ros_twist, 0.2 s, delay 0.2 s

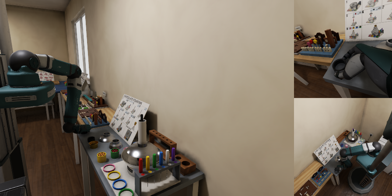R 278 396 19, -14 78 -61, 98 18 0, 28, tips 15 17 124, 15 75 126, 6 43 70. Base. Camera 325 -962 564, 31 92 -22, 95 -32 0

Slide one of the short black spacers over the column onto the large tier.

twist: {linear: {x: 0.066, y: -0.072, z: 0.149}, angular: {x: 0.00, y: 0.00, z: -0.24}}
gripper: {position: 0.013}
thumb: {thumb_x: 0.000, thumb_y: 0.000, thumb_z: 0.000}
index: {index_x: 0.000, index_y: 0.000, index_z: 0.000}
middle: {middle_x: 0.000, middle_y: 0.000, middle_z: -0.012}
cmd_vel: {linear: {x: 0.000, y: 0.000}, angular: {z: 0.00}}
